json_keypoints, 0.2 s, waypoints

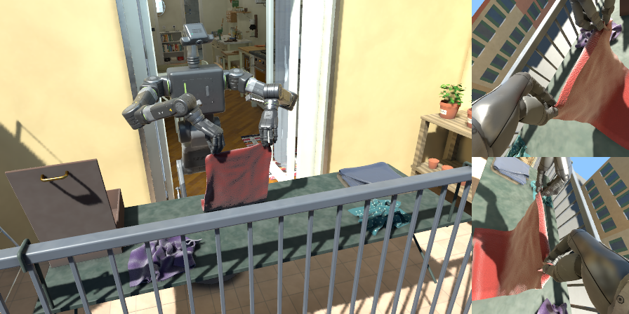R 572 -22 1079, 0 0 -100, 49 87 0, 2, tips 14 38 125, 17 53 126, 4 56 125, -12 46 120, -28 49 109. L 574 193 1078, -1 0 -100, -86 51 1, 0, tips 14 -37 125, 18 -53 126, 4 -52 126, -12 -47 122, -27 -49 109. Base. Camera 1815 -245 1623, -88 22 -42, 26 96 -4
{"right": {"points": [572.1, -22.4, 1198.9, 566.3, -31.9, 1078.9, 576.8, -13.0, 1078.9], "thumb": [13.8, 37.8, 125.0], "index": [17.2, 52.9, 126.1], "middle": [3.9, 55.9, 124.5], "ring": [-12.1, 46.3, 120.2], "little": [-28.1, 49.2, 109.3]}, "left": {"points": [575.0, 192.4, 1198.2, 565.5, 197.8, 1078.3, 582.7, 187.5, 1078.1], "thumb": [14.1, -37.4, 124.9], "index": [18.1, -52.9, 126.1], "middle": [4.2, -51.9, 125.8], "ring": [-12.5, -46.9, 121.5], "little": [-27.3, -49.0, 109.1]}, "base": [0.0, 0.0, 0.000]}

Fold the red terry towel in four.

{"right": {"points": [595.7, -23.7, 1174.7, 590.7, -32.1, 1054.7, 601.3, -15.2, 1054.7], "thumb": [17.8, 64.0, 114.3], "index": [19.9, 36.3, 119.2], "middle": [4.6, 49.6, 122.1], "ring": [-12.2, 46.5, 120.4], "little": [-28.0, 49.2, 109.3]}, "left": {"points": [598.6, 192.1, 1174.8, 589.6, 197.5, 1054.8, 606.8, 187.3, 1054.8], "thumb": [17.9, -63.2, 114.2], "index": [19.3, -37.8, 120.1], "middle": [4.7, -45.0, 122.5], "ring": [-12.3, -47.3, 121.3], "little": [-27.9, -49.5, 109.5]}, "base": [0.0, 0.1, 0.000]}
